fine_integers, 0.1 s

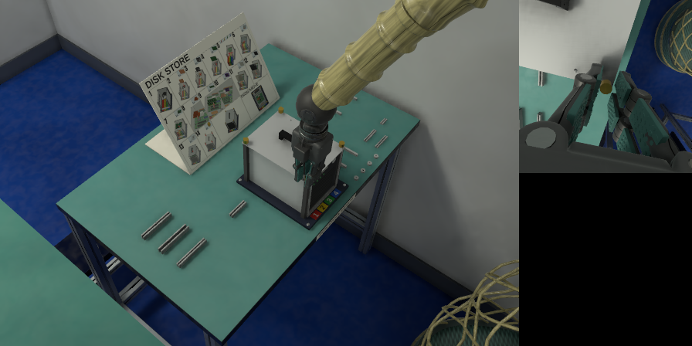R 664 -203 191, 1 0 -100, -82 58 -1, 19. Base. Camera 699 627 1187, 6 -63 -77, -99 -10 0
66409,-20265,19057,-14426,27872,-91,1875,0,0,0

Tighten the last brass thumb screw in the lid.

66328,-20291,18933,-19793,24342,-75,2455,-5,1,-4
